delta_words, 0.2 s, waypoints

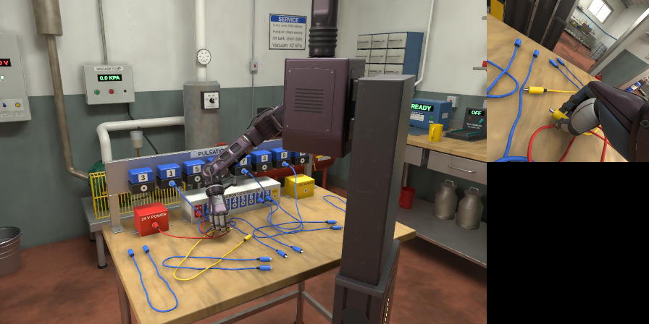R -60 558 1085, 12 99 -6, 18 -8 -98, 8, tips 15 23 105, 20 44 106, 3 44 106, -10 40 103, -23 40 92. Base. Camera 1414, 0 28 96, 100 0 0

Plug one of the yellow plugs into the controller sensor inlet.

R right 0 tipaway 0 close 8t500524492i497488495m501493497r500499499l500500500 B500500500
